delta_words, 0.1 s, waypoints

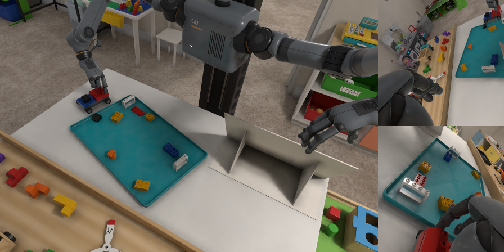R -349 772 944, -1 100 -1, 62 0 -78, 38, tips 17 9 124, 27 82 125, 6 45 63, -14 43 56. L 372 446 405, 0 100 0, 100 0 4, 96, tips 17 13 122, 29 -106 123, 6 -107 125, -18 -107 121. Base. Camera 1607, 6 72 69, 100 -8 0

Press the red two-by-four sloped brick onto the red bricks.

R down 9 tipaway 1 close 15t504525496i497474495m500500501r500500500 L left 1 tipaway 0 B500500499
